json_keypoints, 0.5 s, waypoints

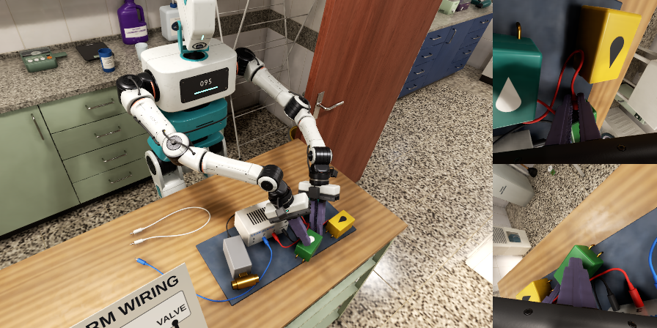R 745 -5 75, 50 29 -82, -56 -61 -56, 0. L 725 75 34, 49 -33 -81, 86 30 41, 11. Base. Camera 1046 -549 919, -55 48 -68, 60 80 8
{"right": {"points": [684.9, -39.5, 172.4, 750.8, 1.1, 80.2, 739.6, -11.1, 69.0]}, "left": {"points": [666.0, 114.0, 131.0, 738.7, 79.4, 40.6, 712.0, 70.1, 28.0]}, "base": [0.0, 0.0, 0.000]}

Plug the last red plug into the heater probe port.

{"right": {"points": [684.3, -36.3, 152.2, 746.8, 3.3, 57.2, 735.3, -9.1, 46.5]}, "left": {"points": [668.3, 107.6, 130.3, 736.0, 69.5, 38.3, 718.7, 63.5, 30.3]}, "base": [-0.1, 0.2, 0.001]}
